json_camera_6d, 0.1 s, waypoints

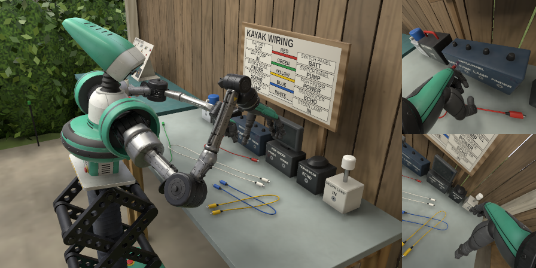R 185 10 1130, 1 91 42, 88 -21 43, 96, tips 15 -12 123, 21 106 124, 4 106 125, -13 107 122, -28 104 102. L 170 33 1701, 35 90 27, -16 34 -93, 13, tips 18 -27 106, 18 -67 107, 6 -44 74, -10 -40 66, -22 -39 60. Base. Camera 805, -1 -91 -42
{"right": {"position": [0.185, 0.010, 1.130], "rotation": [-0.479, -0.365, 0.798, 0.878, -0.207, 0.432], "gripper": 0.096, "thumb": [0.015, -0.012, 0.123], "index": [0.021, 0.106, 0.124], "middle": [0.004, 0.106, 0.125], "ring": [-0.013, 0.107, 0.122], "little": [-0.028, 0.104, 0.102]}, "left": {"position": [0.170, 0.033, 1.701], "rotation": [0.924, -0.276, -0.266, -0.164, 0.342, -0.925], "gripper": 0.013, "thumb": [0.018, -0.027, 0.106], "index": [0.018, -0.067, 0.107], "middle": [0.006, -0.044, 0.074], "ring": [-0.010, -0.040, 0.066], "little": [-0.022, -0.039, 0.060]}, "base": [0.000, 0.000, 0.000]}

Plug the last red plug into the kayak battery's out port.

{"right": {"position": [0.185, 0.010, 1.130], "rotation": [-0.479, -0.366, 0.798, 0.878, -0.207, 0.432], "gripper": 0.096, "thumb": [0.015, -0.012, 0.123], "index": [0.021, 0.106, 0.124], "middle": [0.004, 0.106, 0.125], "ring": [-0.013, 0.107, 0.122], "little": [-0.028, 0.104, 0.102]}, "left": {"position": [0.208, 0.075, 1.652], "rotation": [0.769, -0.127, -0.627, -0.560, 0.341, -0.755], "gripper": 0.013, "thumb": [0.017, -0.027, 0.106], "index": [0.018, -0.066, 0.107], "middle": [0.006, -0.044, 0.074], "ring": [-0.010, -0.040, 0.066], "little": [-0.021, -0.040, 0.059]}, "base": [0.000, 0.000, 0.000]}
